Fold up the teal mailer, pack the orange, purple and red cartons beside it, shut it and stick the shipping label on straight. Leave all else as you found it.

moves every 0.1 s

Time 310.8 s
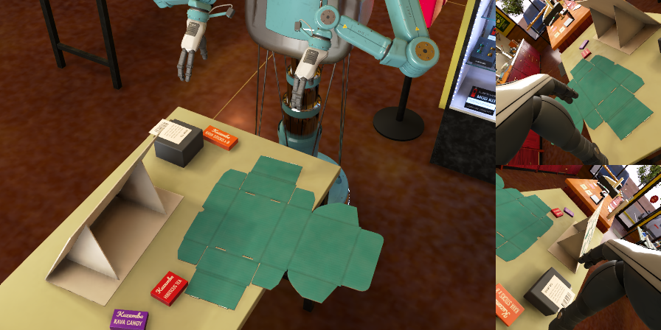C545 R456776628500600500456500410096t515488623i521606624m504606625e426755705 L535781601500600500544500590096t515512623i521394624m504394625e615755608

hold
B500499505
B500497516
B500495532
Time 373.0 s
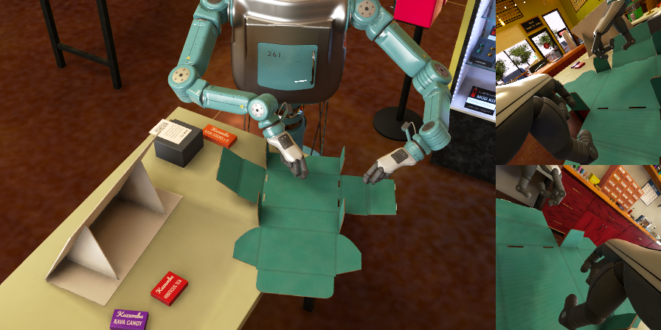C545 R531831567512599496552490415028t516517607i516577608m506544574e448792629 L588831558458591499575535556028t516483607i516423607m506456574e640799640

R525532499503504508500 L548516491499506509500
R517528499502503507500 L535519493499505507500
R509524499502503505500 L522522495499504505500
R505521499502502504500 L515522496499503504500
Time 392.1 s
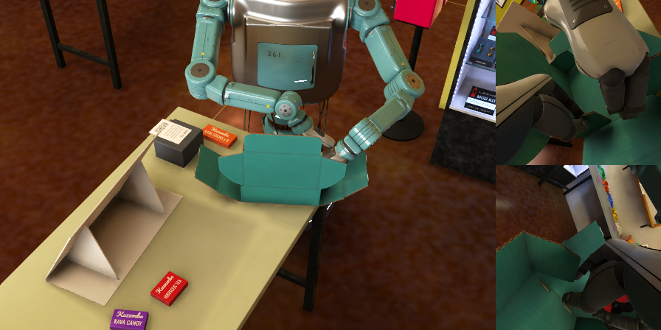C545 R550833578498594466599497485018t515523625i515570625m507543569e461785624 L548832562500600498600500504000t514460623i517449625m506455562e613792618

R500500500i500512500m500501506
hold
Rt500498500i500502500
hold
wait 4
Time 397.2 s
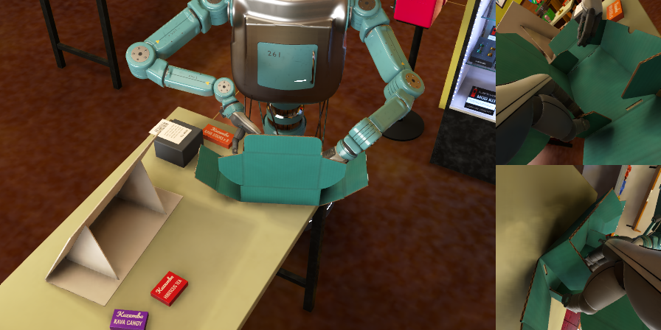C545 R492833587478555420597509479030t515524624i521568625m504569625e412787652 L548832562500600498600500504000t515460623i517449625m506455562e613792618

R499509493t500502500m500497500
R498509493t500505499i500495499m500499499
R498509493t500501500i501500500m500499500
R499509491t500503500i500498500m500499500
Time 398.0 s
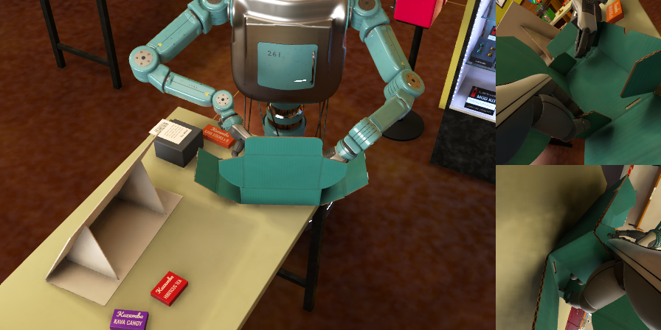C545 R491838579478555420597509479023t515528624i521565625m504567625e415789650 L548832562500600498600500504000t515460623i517449625m506455562e613792618

R500499485t500495501
R499500486t500497501
R499501486
R499502486
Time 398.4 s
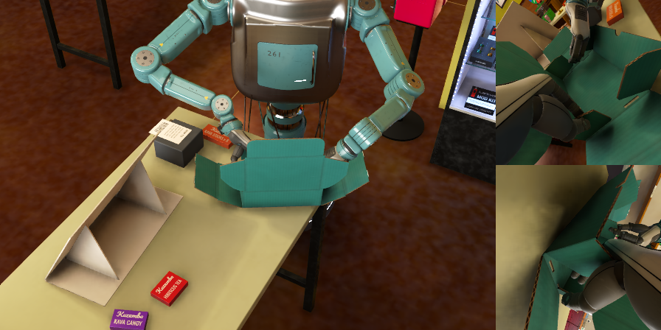C545 R491838573478555420597509479028t515524625i521567625m504568625e416788648 L548832562500600498600500504000t516460623i517449625m506455562e613792618

R500503487
R500503492
R500503496t500501499
hold
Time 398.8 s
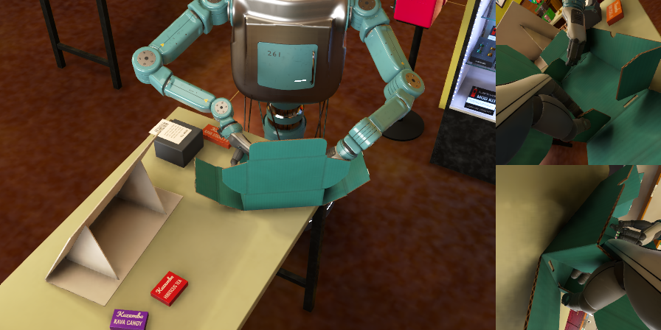C545 R491838570478556420598509480027t515525624i521567625m504568625e417788646 L548832562500600498600500504000t516460623i517449625m506455562e613791618

Rt500502499
R500504498t500500501i500499500m500498500e501500499
R499506493t500499500i500496500m500496500
R499509487t500499500m500496500
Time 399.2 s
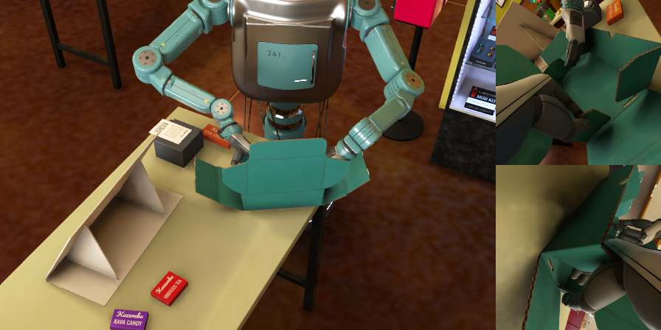C545 R491838568479556420598508480025t515525624i521565625m504565625e418787645 L549832562500600498600500504000t516460623i517449625m506455562e613791618

R499510488i500496500m500496500
R498511492i500496500m500496500 Lt508473487
R497512494i500496500m500496500
R497512495i500496500m500495500
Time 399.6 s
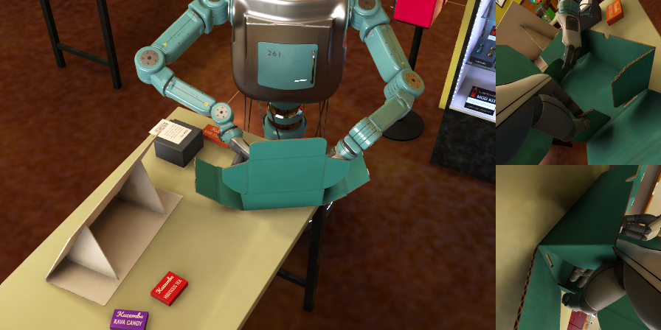C545 R491839565479558421598509480020t515525624i521560625m504560625e420786643 L549832563500600498600500504000t516460623i517449625m506455562e613791618

Ri500496500m500495500
Ri500496500m500495500
R498511499i500496500m500495500
Ri500496500m500495500
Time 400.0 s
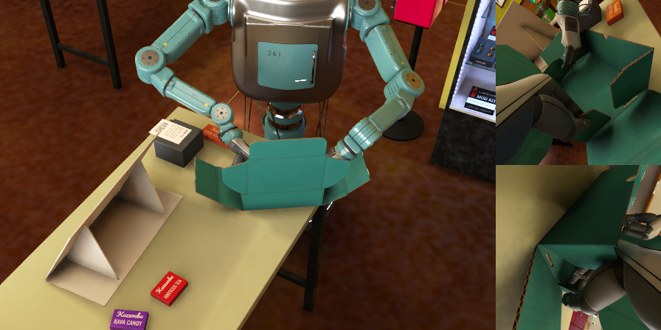C545 R491839565479558422598509480015t515525624i521555625m504554625e420785643 L549832563500600498600500504000t516461623i517449625m506455562e613791618

Ri500495500m500496500
Rt500502500i500498500m500500499
Rt501510499i500496498m500499499
Rt502520495i499491495m500496497
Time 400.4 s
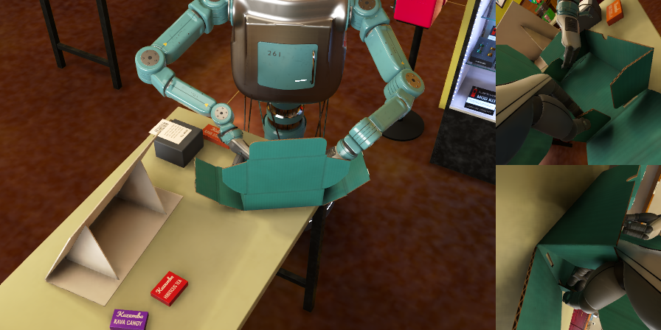C545 R491839565479559422598509480006t516530624i521550624m504552624e420785643 L549832563500600498600500504000t516461623i517449625m506455562e613791618

Rt503529490i499485492m501492496
Rt503525489i499486492m501492495
Ri500487493
Rm500492496
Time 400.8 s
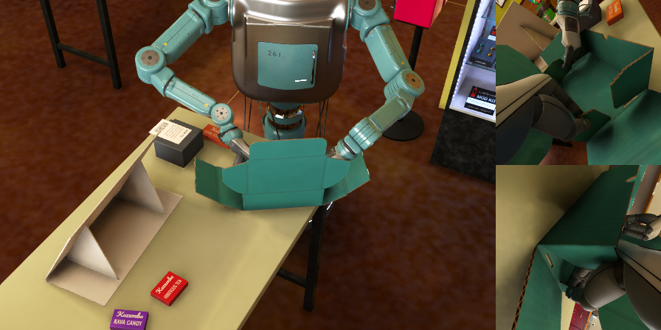C545 R492839565479559422598509480000t516535622i520548623m505551624e420785642 L549832562500600498600500504000t516461623i517449625m506455562e613791618

Rt502516494i500490495m500494497 Lt507473487
R496510499495500501500t500506498i499496498m500498499
R496509499495498501500t500499500i499500500m500501500
R496508499496497501500t500499500i500501500m500502500
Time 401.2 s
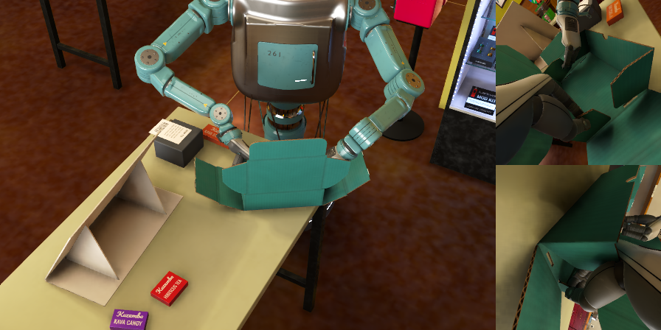C545 R491839565481558421598509483002t516533623i519549623m505552624e420785643 L549832562500600498600500504000t516461623i517449625m506455562e613791618

R497507499496497501500t500499500i499502500m500502500
R499506498495495501500t500499500i499503500m500503500
R501505497496493500500t500495500i499509500m500508500
R502505497496493500500t500487501i501517502m500514501
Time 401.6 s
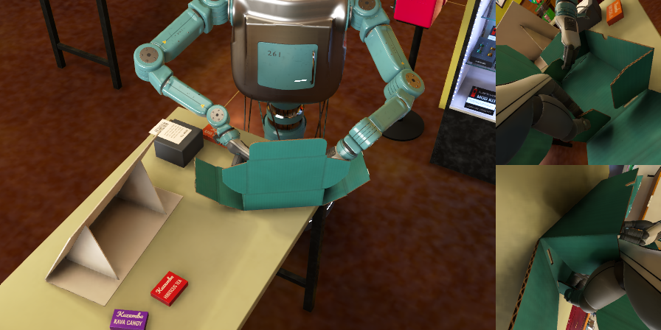C545 R492839564487558419599509490011t516530623i518555623m505558624e419783642 L548832562500600498600500504000t516461623i517449625m506455562e613791618

R503504496496493500500t500485501i502516502m500514501
R501504494497495500500t499486501i502511502
R498505491t499491501i502505501m499505501
R497506489
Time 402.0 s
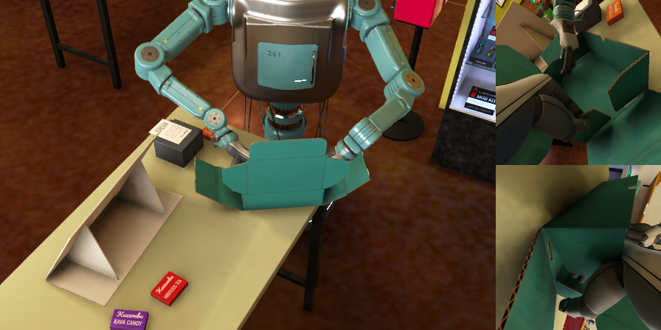C545 R492839561491556418600508495040t515514624i521569625m504570625e420781641 L548832562500600498600500504000t516461623i517449625m506455562e613791618

R497507489i501502500
R497507490t500501500i500501500
R497507492t500503500
R499506494t500504500
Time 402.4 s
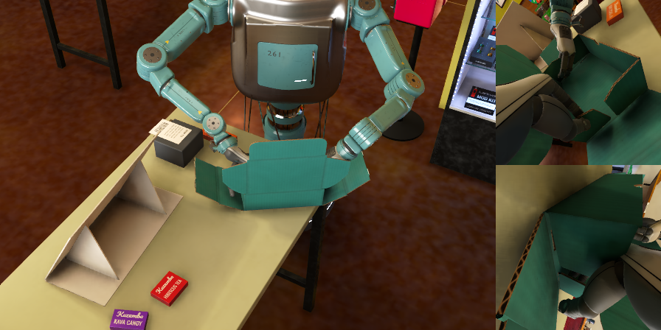C545 R492840558491556418600508495041t515515625i521570625m504570626e422781640 L548832562500600498600500504000t516461623i517449625m506455562e613791618

R499506495t500504500
Rt501504500
R499505499t501504500
Lt506473487i507530482
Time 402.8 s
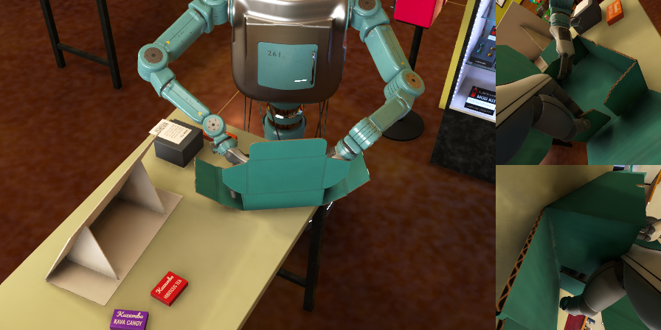C545 R492841557491556418600509495037t515518625i521570625m504570626e423780639 L548832562500600498600500504000t516461623i517449625m506455562e613791618

hold
hold
Rt500501500i500496500m500494500
R499504501
Ri500495500m500494500
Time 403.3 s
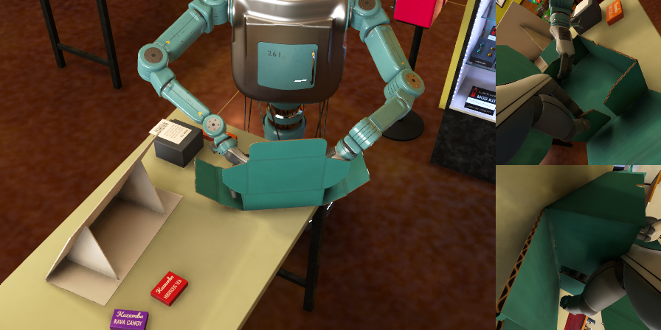C545 R492840557491557418600509495031t515520625i521567625m504565626e423780639 L548832562500600498600500504000t516461623i517449625m506455562e613791618

Ri500495500m500494500
Ri500495500m500494500
R499504501i500495500m500494500
Ri500495500m500494500
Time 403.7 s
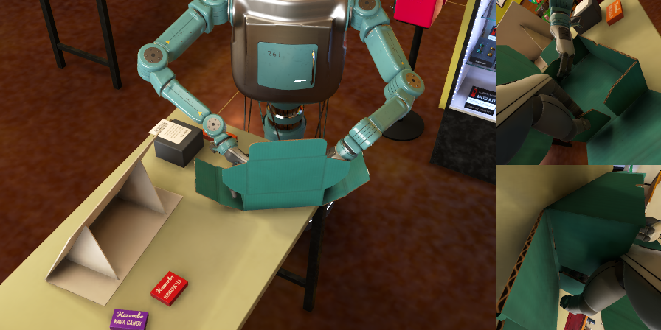C545 R492840557491557418600509495024t515520625i521561625m504558626e422780639 L548832562500600498600500504000t516461623i517449625m506455562e613791618

Ri500495500m500494500
Ri500495500m500494499
Ri500495500m500495499
Ri500495500
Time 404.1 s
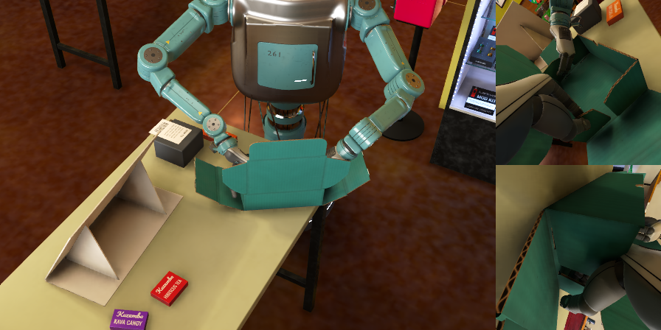C545 R492840557491557418600509495018t516520625i521555626m504552625e422780639 L548832562500600498600500504000t516461623i517449625m506455562e613791618

Rt500503500i500496500m501500500
Rt501515497i500493497m500497498
Rt502527493i499487493m501493496
Rt503532488i499484490m500491494
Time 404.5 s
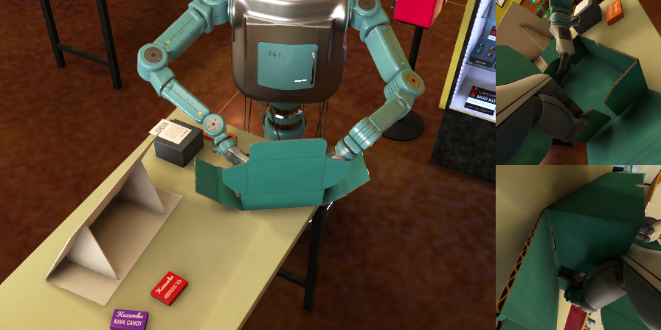C545 R492840557491557418600509495000t516533622i521547622m505549624e422780639 L548832562500600498600500504000t516461623i517449625m506455562e613791618

Rt502523491i499488493m501492496
R498504504498502500500t502523491i499485493m501489496 L500504499501503500500
R497504507498505500500 L499504498501505500500
R497505509498506500500m501490495 L499504497501506499500
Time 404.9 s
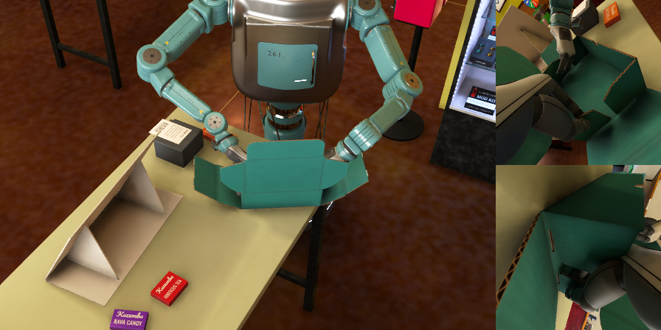C545 R491840559488557419599509491000t516534622i520546623m502547624e422782640 L548832562499600499600501499000t515461623i517449625m506455562e612791618

R497505509498507500500 L499504497500507499500
R497505510498507500500 L499505496500507500500
R497505510498507501500 L499505496501506500500
R498505510498507501500 L499504496501506499500
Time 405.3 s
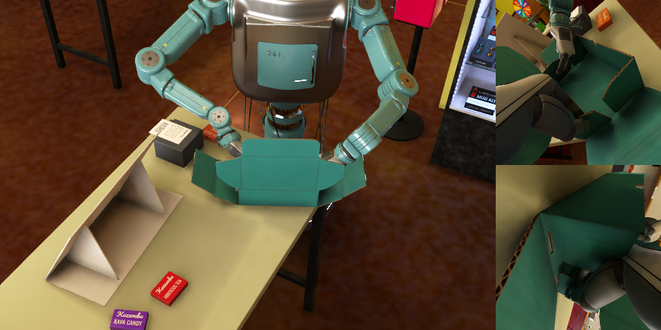C545 R490840563480556420598509482000t516534623i520546623m502547624e420786643 L548832561499600499599501490000t515461623i517449625m506455562e608790616

R499504509498506500500 L499504497501506499500
R499504506498504500500
hold
hold
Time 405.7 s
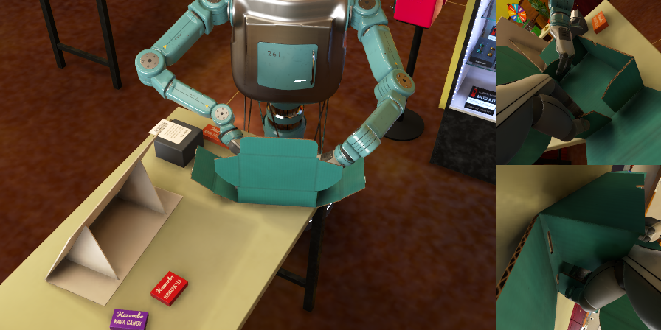C545 R490840565476556421597509477000t516534623i520546623m502547624e420788644 L547832560499600499599501485000t515461623i517449625m506455562e605789615

hold
R499505501 L500504499t506475489i506529484
R498505502500500500500 Lt503487496i503515494
R498506502502500500500 Lt500500499i500499500
R497507502502501500500 L501503499t500501500
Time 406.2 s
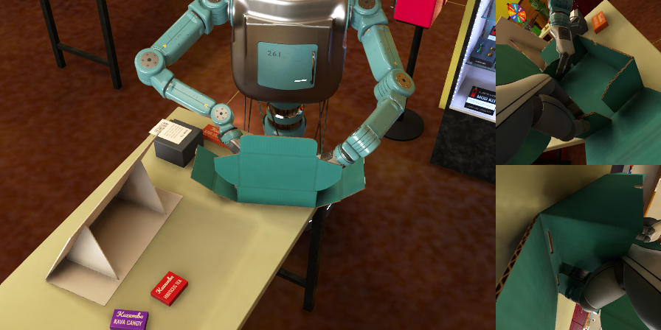C545 R490841565477558422597509478000t516534623i520546623m503547624e420788644 L547832560500600499599500485000t514462624i517449625m506455562e605789615

R497507502502501500500 L501500499i500498500
R497507502502500500500 L500488499500500500500t501501500i500498500
L501474500t501503500i500498500
R498506501 L507466501t501509500i499489499m500500502
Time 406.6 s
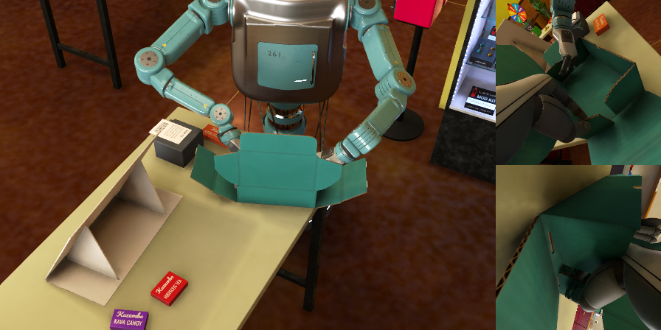C545 R490841566477560423597509478000t515534623i520546623m503547624e419787644 L548827560500600499599500485000t515464623i517446625m506455562e605787614

L513468502t500514501i498484500m500503505
L510480502t500518501i499480500m500502508
L504493501t500516500i499483500m500501504
Lt500509500i500490500m500500502
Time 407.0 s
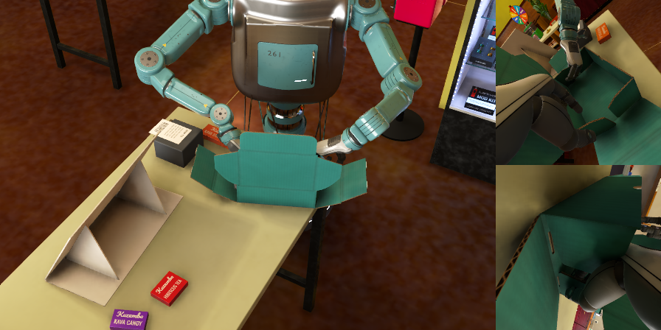C545 R490841566477560423597509478000t515534623i520546623m503546624e420787644 L551818561500600499599500485025t515481624i515426625m506457569e609783614

Lt500504500m500500505
hold
hold
L499501499
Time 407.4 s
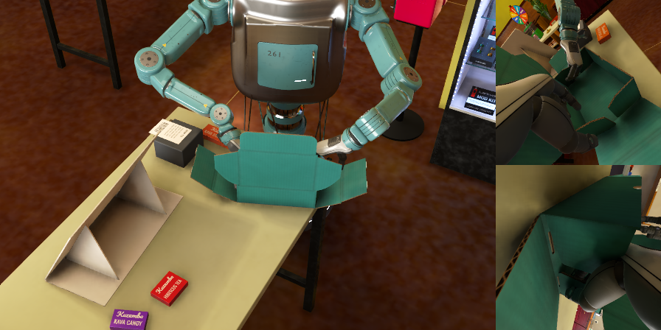C545 R490841566477560423597509478000t515534623i520546623m503546624e420787644 L551818561500600499599500485031t515485624i515421625m506457574e609783614

hold
Rt502524490m503491494
hold
hold
Lt500501500i500498500m500500501
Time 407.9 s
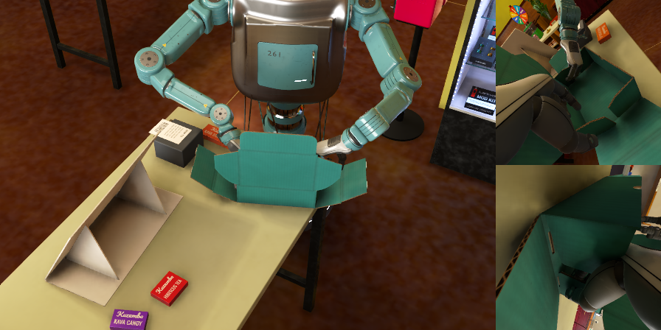C545 R490841566477560423597509478000t515534622i520546623m503547623e420787644 L551818561500600499599500485031t515486624i515421625m506457574e609783614

Lt500507501i501491501m499499512
Lt500516501i503484501m498488532
Lt500521499i505478499m498460546
Lt500519498i505485499m499441537
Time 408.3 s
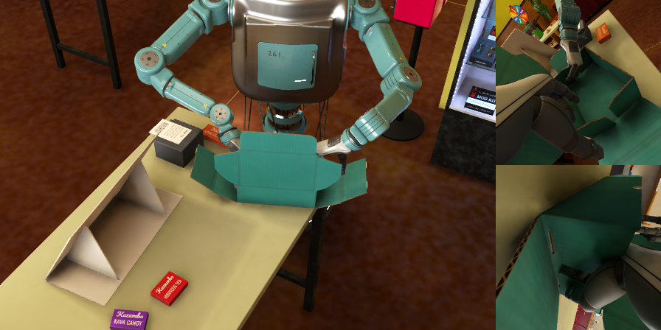C545 R490841566477560423597509478000t515534622i520546623m503547623e420787644 L551818561500600499599500485070t515503625i519401626m504434617e609783614

Lt500512498i503489498m500457519
Lm500476502
Lm500489499
hold
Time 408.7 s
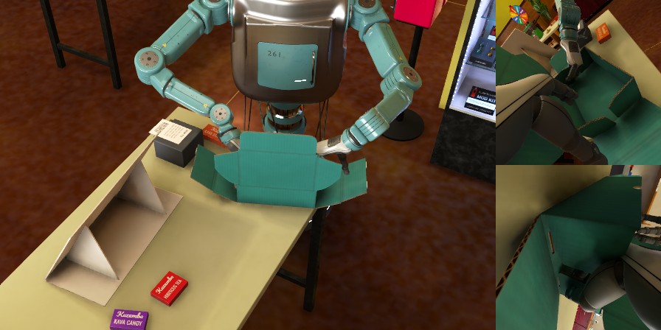C545 R490841566477560423597509478000t515534622i520546623m503547623e420787644 L551818561500600499599500485096t515512623i521395624m504397625e609783614

L503494500500497501500t500494501i500506501m500507500e509497501
L508482502501491504500t500489501i500511501m500512500e520497505
L517478504502486507500t500485501i500511500m500512500e531500511
L526484504502484508500t500488500i500507499m500512500
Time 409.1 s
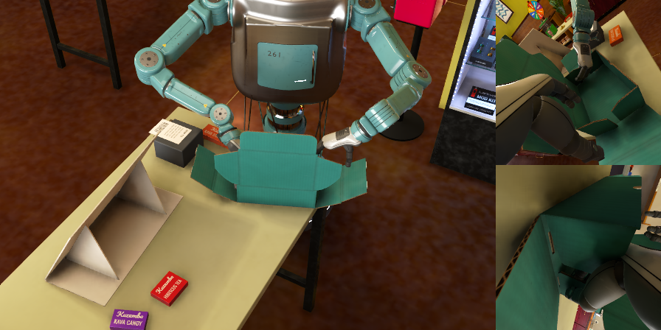C545 R490841566477560423597509478000t515534622i520546623m503547623e419787644 L556812562493600500600507500076t515499625i521408626m504408625e616783617

L532494503502483508500t500488500i501507499m500512500
L534501501502484508500t500489500i500511500m500511500
L535507500502484508500t500495500i500511500m500505500
L534510500502484508500t500496500i500505500m500503500
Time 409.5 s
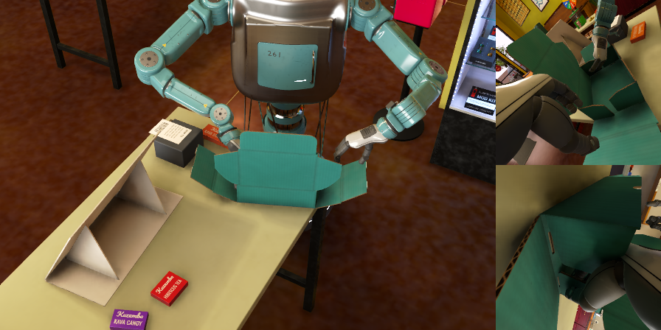C545 R490841566477560423597509478000t515534622i520546623m503546623e419787644 L570812563481598499595518524054t515488624i521419625m504419625e631787626

L533512500502484508500t500501500i501500500m500501500
L533513500502484507500t500493500i500504500m500504500
L533515499502484507500t500499500i500502500m500501500
L532516499502484508500t500495500i500504500m500502500
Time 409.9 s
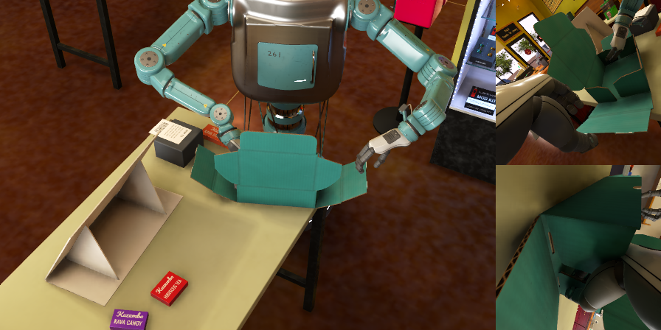C545 R490841566477560423597509478000t515534622i520546623m503546623e419787644 L584818563471596496584527546048t515485625i521421626m504422625e642791637

L531517498502484508500t500501500i500499500m500499500e520503525
L531517498502484507500i500499500
L525523499502485508500i500499500
L515532501501487510500
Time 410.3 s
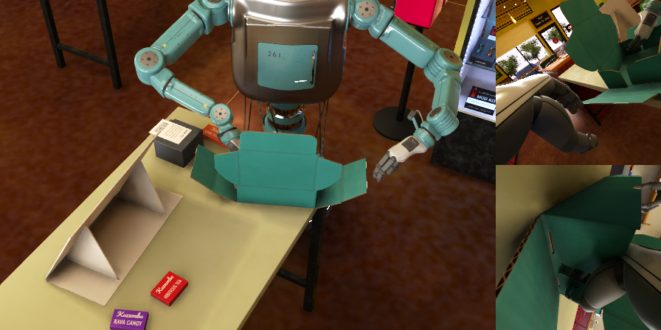C545 R490841566477560423597509478000t515534622i520546623m503546623e419787644 L595826562461592491568535564049t515486625i521421626m504421625e649793647

L501537503501488512500
L488536504502487512500
L484527504502490510500
L490513502
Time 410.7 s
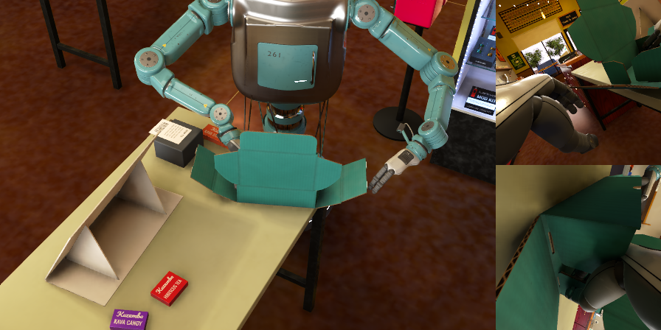C545 R490841566477560423597509478000t515534622i520546623m503547623e419787644 L590839564449585486551543575050t515486625i521421626m504421625e649801654

hold
Ri499485492m503490494
hold
R498505500499501500500 L496496500
R498504500497501500500 L489487500
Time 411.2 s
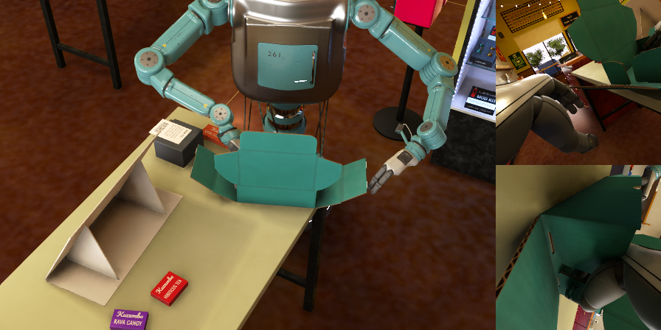C545 R490841566477559423597509478000t515534622i520546623m503546623e419787644 L590838564449585486551543574050t515486625i521421626m504421625e649801654

L482482501497500501500
R498505500 L475482502492501503500
R498505500499500501500 L469484502488503504500e496506500
L464485502487505504500
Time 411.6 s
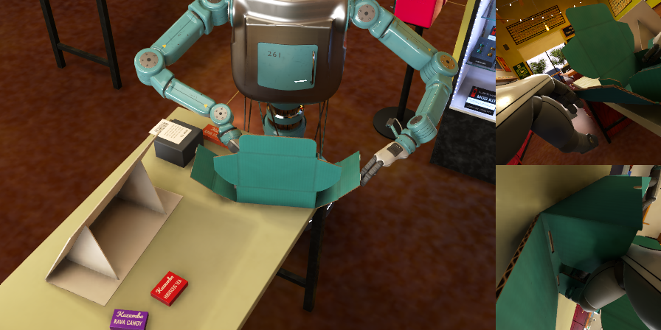C545 R490841565477558422597509478000t515534622i520546623m503547623e419788644 L580831564446581479551552569050t515486625i521421626m504421625e649801654

L464487502487507504500
L466492501487509503500
L475496499490508502500
L487499499495504501500
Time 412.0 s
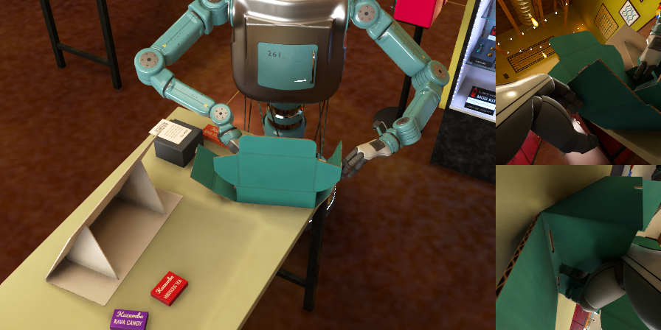C545 R490841565476558422597509478000t515534622i520546623m503546623e419788644 L566826564440574471555565552049t515486625i521421626m504421625e643808652

hold
hold
hold
R499506501 L489500498497506500500
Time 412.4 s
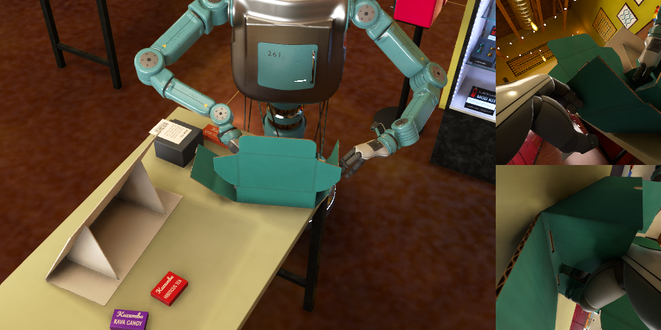C545 R490841565476558422597509478000t515534622i520546623m503546624e419788644 L565826564439574471556566550049t515486625i521421626m504421625e642809652

R499506501501501500500 L478500496493512499500
L475501495493514498500i500499500
R498506501500500500500 L479501496495514497500
L482502498497513497500
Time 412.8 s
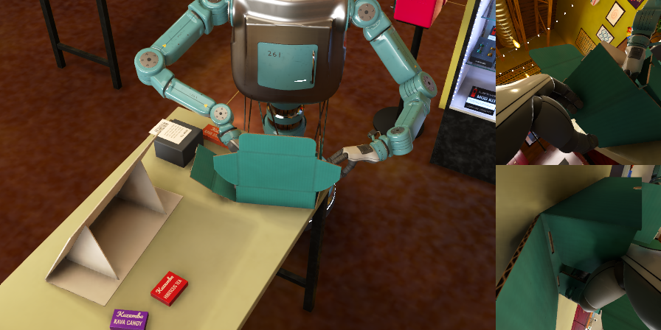C545 R490841566476559423597509477000t515534622i520546623m503546623e419787644 L555826563436573477566568532050t515486625i521421625m504421625e633813645

L483502498498512497500
L484503498498512497500
L484503497499512496500
Rt501523491i499484491 L483503497499513496500
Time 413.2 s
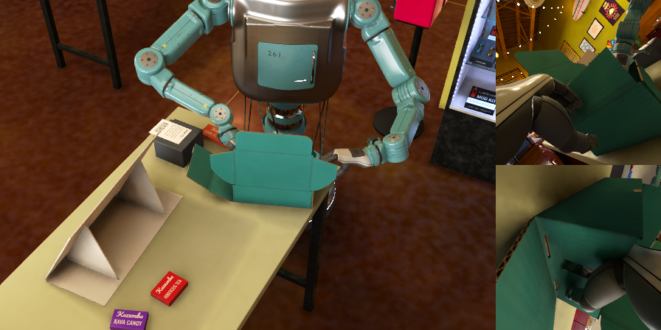C545 R489841566476559422597509477000t516534622i520547624m503545623e419787644 L549826562435575486573566518049t515486625i520422625m504421625e625812637

L483502497499514495500i501498500
L483502497500514495500
L484502497499514495500i501495500
L488503499497512491500
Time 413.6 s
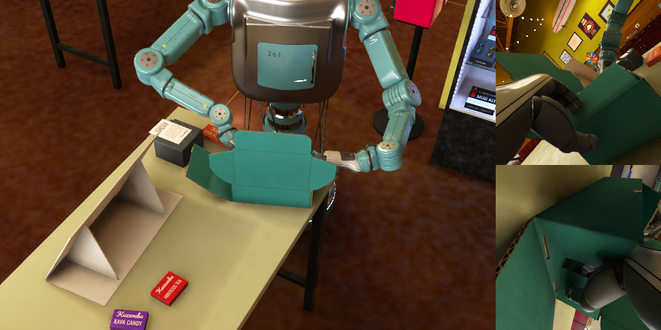C545 R489841565476558422597509477000t516534622i521547624m503545623e419788644 L543827562439579498579561501050t515486625i521420625m504421625e615807627

L492505501494509486500e493483486
Ri498483490m502493495 L494506502493508484500i500500501e497484489
L494506503492508484500i500501501m500499501e497486491
L494507502492504483500i500502500
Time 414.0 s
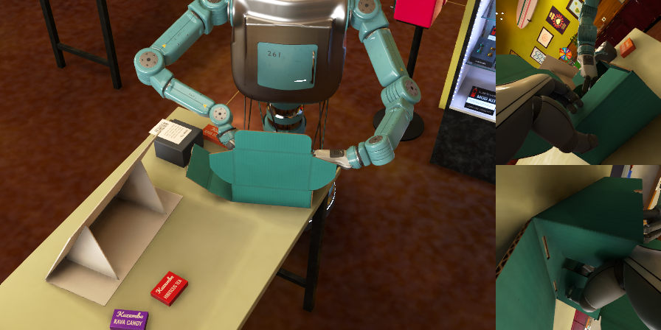C545 R489841566476558422597509477000t516534622i521547623m503545623e419788644 L541829563457590495590542485050t515486625i521420626m504420625e613800622

L495508501492500482500
L496509501492497482500
L495508501493497483500
L497505500496498490500
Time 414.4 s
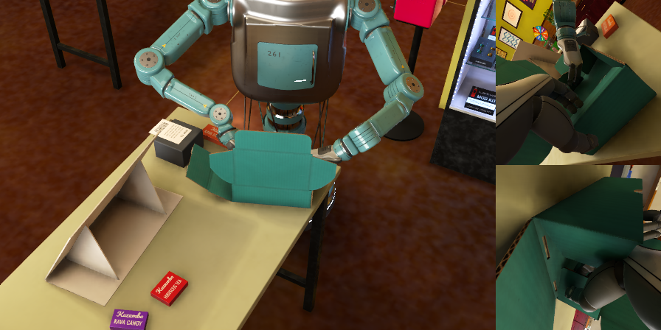C545 R489841566476558422597509477000t516534622i521547623m503545623e419788644 L540832563481597484597517485050t515486625i521421625m504420626e614797621

L499504499498499496500
L501503499
Li499500501
hold
R499504501 L497503500500500500500t500495500m500506500
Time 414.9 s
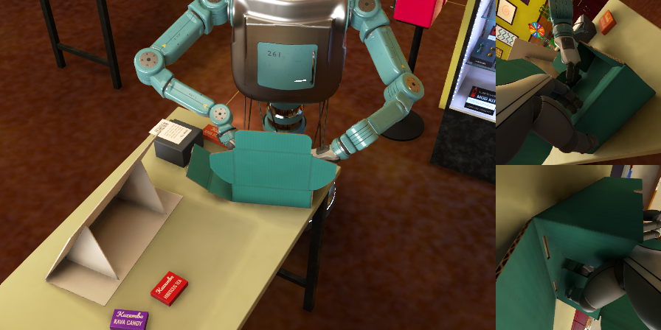C545 R489841566476558422597509477000t516534622i521547623m503545623e419788644 L540832563482597482598515486050t515486625i521420626m504420626e614796621

R496504501 L492506501498500499500
R495505501 L490508502495499497500t500495500i501500500m500502500
R496505501 L494510502492498493500t500496500m500499500
L497513501489497490500t501494499i500505499m500503499
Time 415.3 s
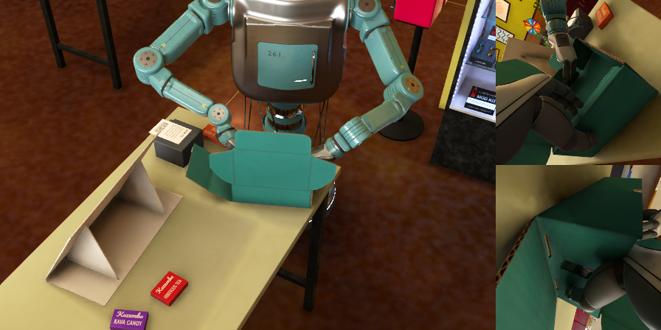C545 R488841566476559423597509477000t516534622i521546623m503545623e419787645 L537834564486596477598511486045t515483625i521421626m504424626e614797621

L498514500488496490500t501493499
L498512501488497492500t501493499i500505499m500504499
L499510501489498495500t501492499i500504500m500503500
L500509501491498497500t502490499i500503500m500503500
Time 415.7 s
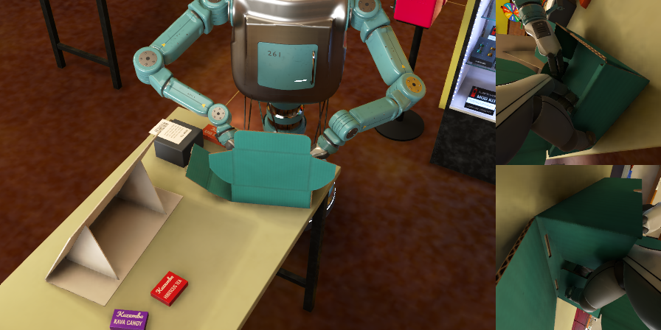C545 R488841566476559423597509477000t516534622i521546623m503545623e418787645 L537838563500592460599496490039t514480624i521426625m504427625e616798622

L500509500492498498500t502489498i500503500m500503500
L500509500493499499500t502488498i500504500m500503500
Rt499523490 L500508500493499499500t503488498i500505500m500503500e505502504
L500506501495499499500t503487498i500506499m500503499e505502503
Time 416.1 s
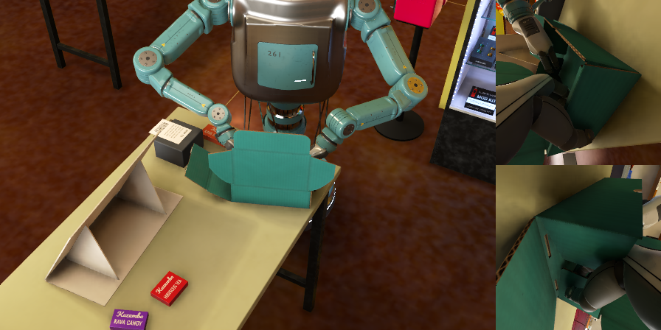C545 R488841566476559423597509477000t516534622i521546623m503545623e418787645 L538840563504585448599491493029t514475624i521430625m504432625e619799624

L500505501497499500500t503486497i500506499m500504499e504503503
L500505500498500501500t503486497i500506499m500504499
L500504500t504485497i500506499
Ri498482490 Lt505485497i500507499m500503500
